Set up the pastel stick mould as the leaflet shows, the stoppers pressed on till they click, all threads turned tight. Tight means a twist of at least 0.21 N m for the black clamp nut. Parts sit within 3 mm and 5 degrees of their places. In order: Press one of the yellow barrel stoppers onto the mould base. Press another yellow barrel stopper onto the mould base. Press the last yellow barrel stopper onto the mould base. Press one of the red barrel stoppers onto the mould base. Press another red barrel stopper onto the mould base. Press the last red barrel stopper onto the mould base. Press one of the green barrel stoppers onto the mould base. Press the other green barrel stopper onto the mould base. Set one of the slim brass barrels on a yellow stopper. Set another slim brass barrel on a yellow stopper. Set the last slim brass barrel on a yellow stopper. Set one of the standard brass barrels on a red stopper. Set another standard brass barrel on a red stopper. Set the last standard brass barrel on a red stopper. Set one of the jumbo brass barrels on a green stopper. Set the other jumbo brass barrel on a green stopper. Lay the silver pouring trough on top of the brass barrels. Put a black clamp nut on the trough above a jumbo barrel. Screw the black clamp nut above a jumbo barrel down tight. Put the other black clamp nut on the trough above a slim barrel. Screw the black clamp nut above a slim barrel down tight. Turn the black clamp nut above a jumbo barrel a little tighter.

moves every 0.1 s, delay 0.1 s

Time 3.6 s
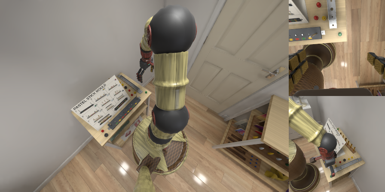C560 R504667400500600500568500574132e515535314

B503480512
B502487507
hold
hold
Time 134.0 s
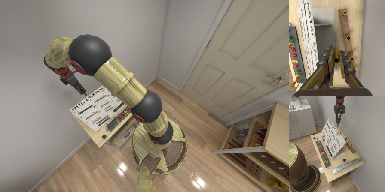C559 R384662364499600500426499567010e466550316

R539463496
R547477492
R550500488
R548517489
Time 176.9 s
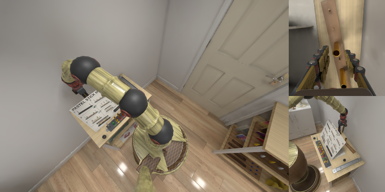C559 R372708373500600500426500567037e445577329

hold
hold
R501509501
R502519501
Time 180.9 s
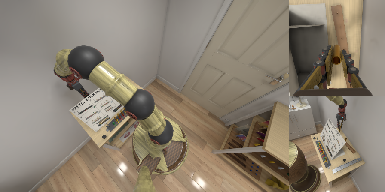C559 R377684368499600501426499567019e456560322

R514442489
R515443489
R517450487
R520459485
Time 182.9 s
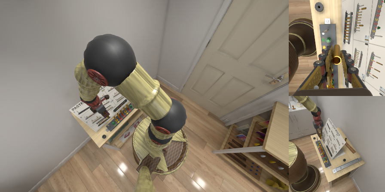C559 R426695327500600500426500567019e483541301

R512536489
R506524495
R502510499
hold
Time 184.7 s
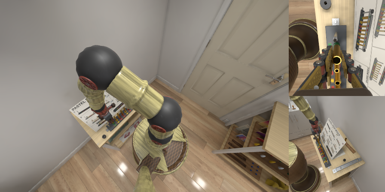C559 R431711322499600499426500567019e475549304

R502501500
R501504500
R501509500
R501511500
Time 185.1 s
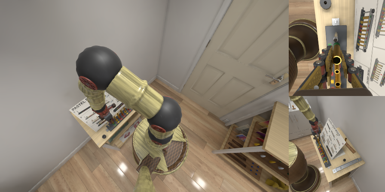C559 R431713322499600499426499567019e474549304

R501508500
hold
hold
R502501500500500500517
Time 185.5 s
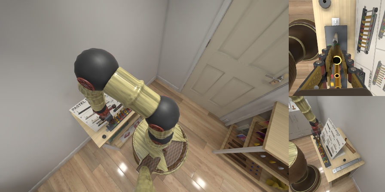C559 R431716322499600499426500567019e471552305

hold
hold
Re491498506
hold
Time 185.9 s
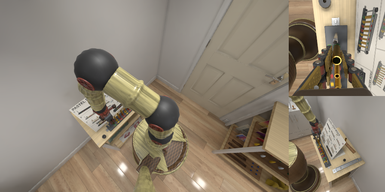C559 R431717322499600499426500567023e471552306

hold
hold
R501498500
R501491500
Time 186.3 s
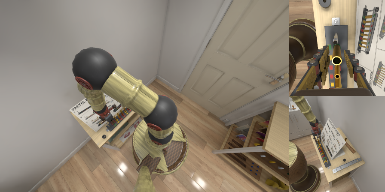C559 R431717321499600499426500567036e470551306

R501480501
R500466502
R499455504
R493450512
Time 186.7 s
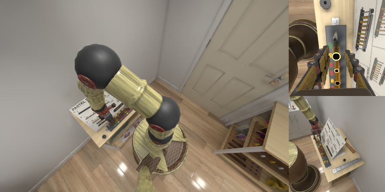C559 R431710322499600499426499567036e476547304

R487453523
R482457531
R479459535
R478459535
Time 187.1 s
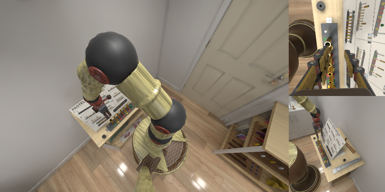C559 R426691330498600499426499567036e485540302

R480459534
R480459534
R480460535
R478463537
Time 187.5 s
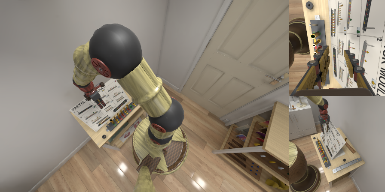C559 R417674343499600499426500567036e487537304

R475469539
R472476541
R470485543
R469495544501500500500
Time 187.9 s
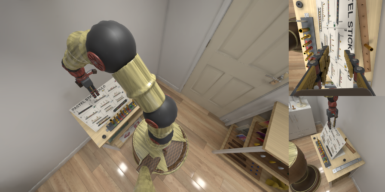C559 R407662359499600499426500567036e482539310

R470506544
R474519540
R481533535
R487543529
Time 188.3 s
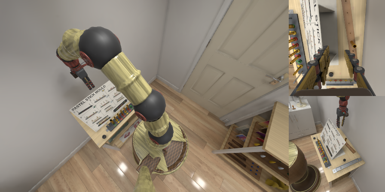C559 R394663377500600499425501567036e471548321

R491548524
R494551521
R495552520
R495552519501500500500
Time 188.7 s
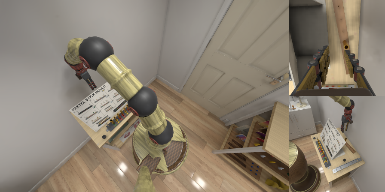C559 R390682387500600499426501567036e462560331

R495551518
R496545515
R499533510
R500519506
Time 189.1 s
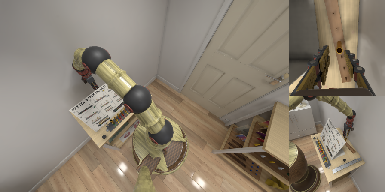C559 R387703395501600499425501567036e454575339

hold
hold
hold
hold
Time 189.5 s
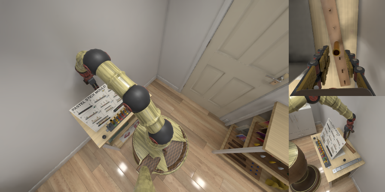C559 R387708396500600500426500567036e453578341

hold
R502500500
hold
hold
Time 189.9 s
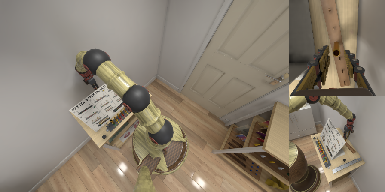C559 R387708396500600500426500567036e453578341

hold
R501508499
R501518499
R502525499
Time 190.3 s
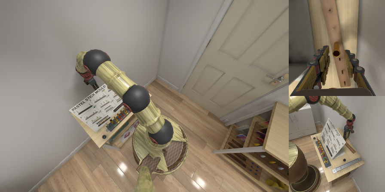C559 R386711396500600500426500567036e452579342

R501522500
R502513500
hold
hold
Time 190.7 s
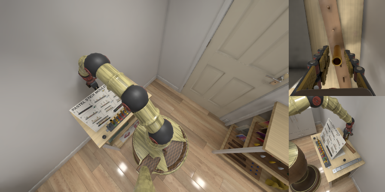C559 R387719396501600500426501567036e451584343

R501497500500500501464
hold
hold
hold
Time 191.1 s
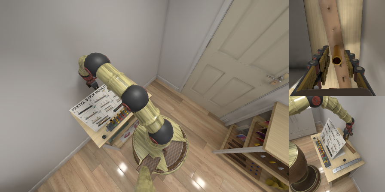C559 R387719396500600500426500567036e451584343

hold
hold
hold
hold
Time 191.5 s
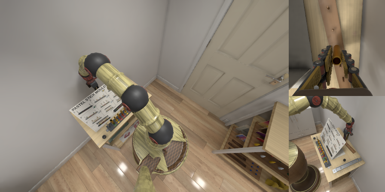C559 R387719396500600500426500567020e451584343

hold
hold
R502497500
R502493500
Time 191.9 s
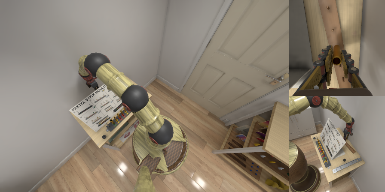C559 R387719396500600500426500567019e451584343

R502486500
R501478500
R501475500
R501482500
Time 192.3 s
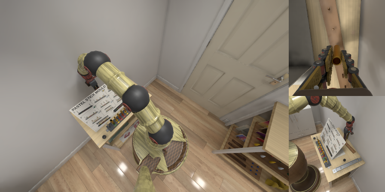C559 R387713396499600500426500567019e452581342

R502492500
hold
R501499500
R503497501
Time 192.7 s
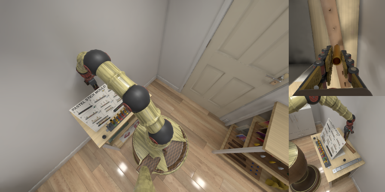C559 R387711396500600500426500567019e453579342

R511492505
R522487512
R534484520500499500500
R543483526
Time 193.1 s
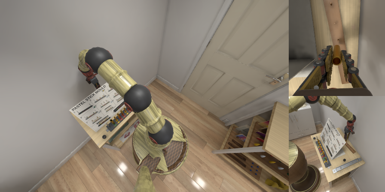C559 R393708399499600500425500567019e456576342

R547483528500499500500
R548482528500499500500
R547483528500498499500
R547484527500498499500
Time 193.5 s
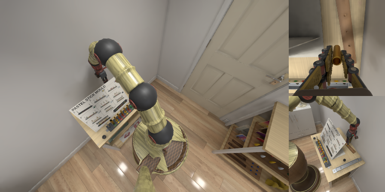C559 R411701410499600500424499565019e466570346

R548485526500498499500
R550486521
R552487507
R552489491
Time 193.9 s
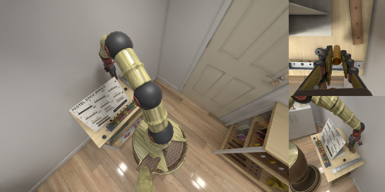C560 R431696420499600500423500564019e477565349

R549490475
R544492465500501499500
R539495459
R536497456499502499500
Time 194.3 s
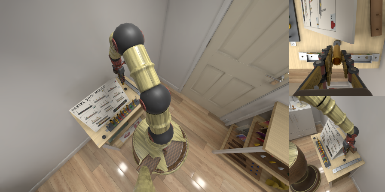C559 R450693410499600500424499564019e488555343

R533499454
R529501452
R520505448500501499500
R510508446
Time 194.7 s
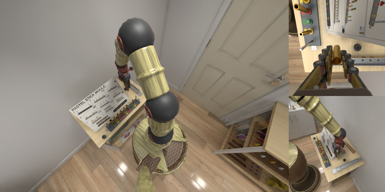C559 R462694392499600500425499566019e495547332

R503512444
R501516447499501500500
R507523453
R513528462
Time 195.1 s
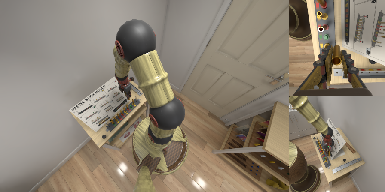C559 R464700371500600501426500567019e496544323

R512526477
R507521490
R503511498
hold
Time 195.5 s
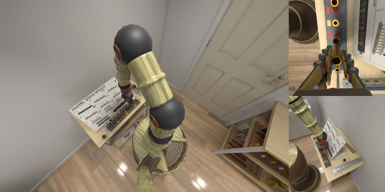C559 R467711362500600500426500567019e493547324

hold
R502498499
hold
hold
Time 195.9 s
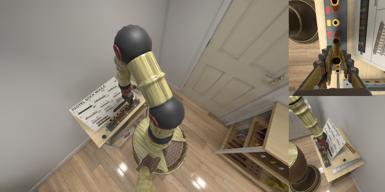C559 R468711362500600500426500567019e493548325

R501500500500500501500
R501501500499500501500
R501503499
R501504499
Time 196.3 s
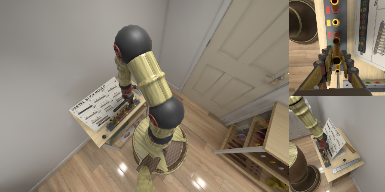C559 R468712362499600499426500567019e493548326

R501509499
R501511499
R501508499
hold
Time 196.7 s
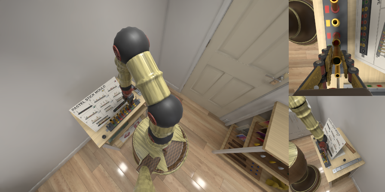C559 R468716362499600499426500567019e492551328

R501500499
hold
R501500499500500500517
hold
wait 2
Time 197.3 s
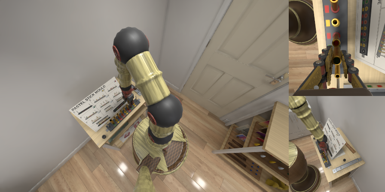C559 R468716362499600499426500567019e491551329

hold
R501499500
hold
hold
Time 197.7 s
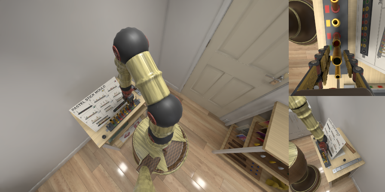C559 R468717362499600499426500567036e491551329

R501497500
R501487500
R500475501500501500520
R500465508500507500500
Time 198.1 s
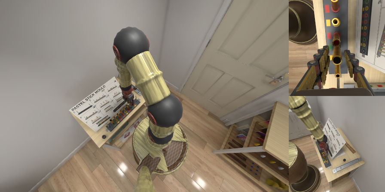C559 R468715362499600499426500567036e492550327

R499463519500514500500
R497474535500523500500
R495489546500529499500
R495503552500533499500
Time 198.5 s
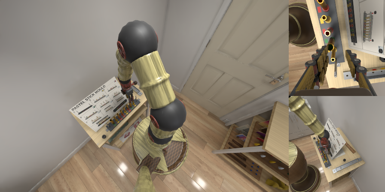C559 R467702371498600500439499580045e497544324

R497509554500534500500
R501514552500533500500
R502517551501532500500
R499520549501532499500
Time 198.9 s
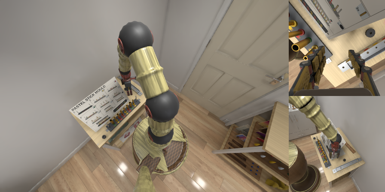C559 R466705391499600499482501598056e495552337

R495522548501533499500
R492524546501534499500
R489524545502533500500
R489521541502531500500
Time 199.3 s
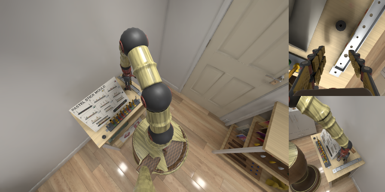C559 R464715411500600498529501596056e491564352

R490519536502527500500
R492515527502521500500
R494511519501515500500
R497505509501508500500
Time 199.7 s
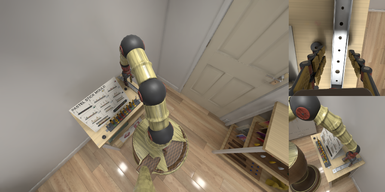C560 R460724426500600499563501578056e488576362

R499500503501503500500
hold
hold
hold
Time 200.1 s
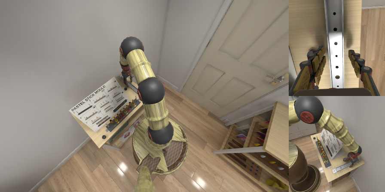C560 R459725429500600500569500573056e488579364

hold
R499498498
hold
hold
hold
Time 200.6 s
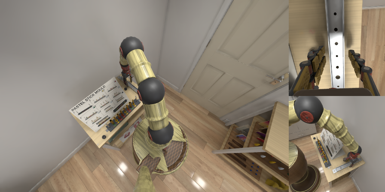C560 R459725429500600500569500573056e487579364

R500506499
R499513499
R500518498
R500515499
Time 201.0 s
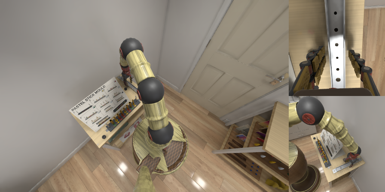C559 R459729429500600500569500573056e487581365

R501509498
hold
hold
R500498498500500500460
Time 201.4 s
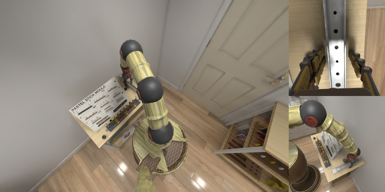C560 R459733429500600500569500573056e486584366

R500498499500500500460
R500498499501500500460
Re497500507
R500498498500500500460
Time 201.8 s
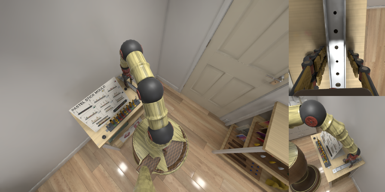C560 R459733429500600500569500573047e486584366

R500498499500500500460
R500499499500500500490
R500499499500500500490
R500499499500500500490
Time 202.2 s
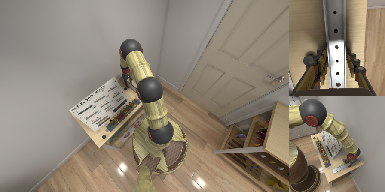C559 R459733429500600500569500573040e486583367

hold
R500498499
R500496499
R500492499
R500487499
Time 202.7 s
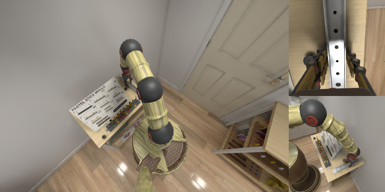C560 R459732429500600500569500573039e486583367

R500483499
R500487498
R500492499
hold
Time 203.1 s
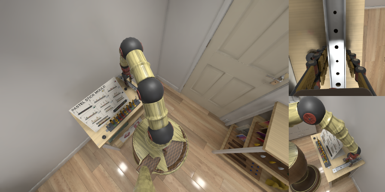C560 R459728429500600500569500573039e487580365

hold
hold
hold
R501495498
